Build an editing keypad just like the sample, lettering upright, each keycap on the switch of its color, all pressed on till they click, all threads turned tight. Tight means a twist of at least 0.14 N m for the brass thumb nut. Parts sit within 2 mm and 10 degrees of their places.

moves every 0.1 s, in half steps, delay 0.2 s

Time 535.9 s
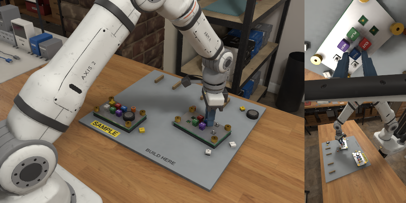C534 R547652442500600500499500600024e494531399

hold
hold
hold
R499504498
R499496498
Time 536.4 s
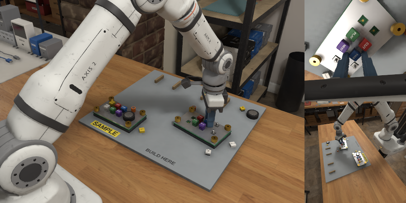C534 R548653442500600500499500600024e494532400

R499494498
hold
hold
R500494500500500500510
R500494500500500500506
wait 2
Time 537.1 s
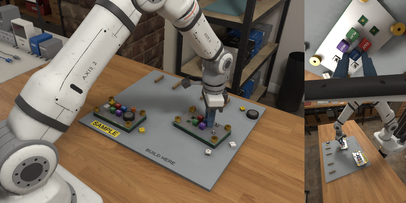C534 R548653442500600499499501600024e494531399

hold
hold
hold
hold
R499484498
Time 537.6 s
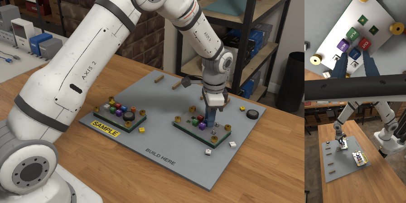C534 R548653442500600499499501600030e494531399

R504470495
R523466469500492500500
R546474441500484500500
R566488420500480500500
R568502416500480500500
R553524433500482500500
